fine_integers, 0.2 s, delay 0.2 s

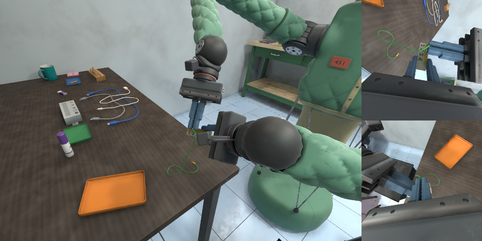R 870 -209 184, 56 28 -78, 43 -90 -1, 3. L 852 -181 158, -22 -83 -51, -59 -30 75, 24. Camera 1161 53 454, -57 -61 -55, -74 67 1
87006,-20931,18385,-27582,-6171,-9644,340,85162,-18127,15822,19530,-8061,1524,2389

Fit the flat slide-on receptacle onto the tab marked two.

87235,-20733,18554,-27620,-6207,-9556,31,85271,-17975,16043,19480,-8016,1597,0
